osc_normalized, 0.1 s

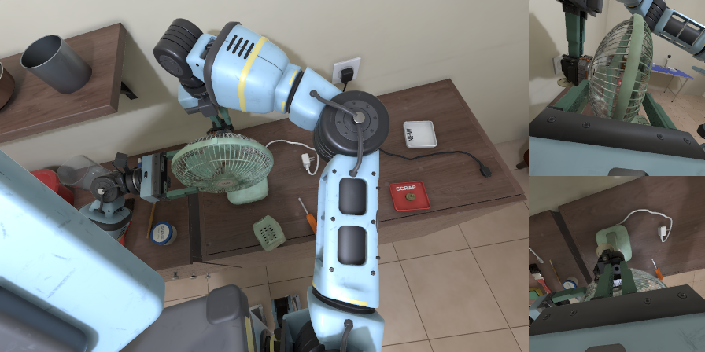R 567 -175 314, 2 0 -100, -14 -99 0, 14. L 476 -63 279, -11 -99 -7, -99 11 -2, 94. Base. Camera 168 -262 786, 42 5 -91, -26 -95 -18

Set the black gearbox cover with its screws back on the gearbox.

[0.000, 0.001, -0.006, 0.005, 0.003, 0.000, 0.83, 0.000, 0.000, 0.000, 0.000, 0.000, 0.000, -0.70, 0.000, 0.000, 0.000]
